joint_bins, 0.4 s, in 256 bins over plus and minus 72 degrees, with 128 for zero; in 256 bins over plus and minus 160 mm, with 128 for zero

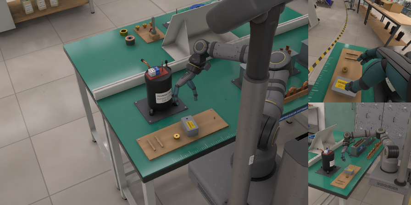R joints 59 74 80 90 -31 76 -42, 436 34 153, -49 8 -87, 32 94 -9, 60, tips 12 3 104, 20 76 105, 5 76 106. Torso joints 581. Base. Camera -506 585 1099, 69 -30 -66, -45 -89 -7

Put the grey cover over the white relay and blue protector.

122 143 119 119 125 133 112 189 128 128 128 128 128 128 128 128 128 128 128 128 128
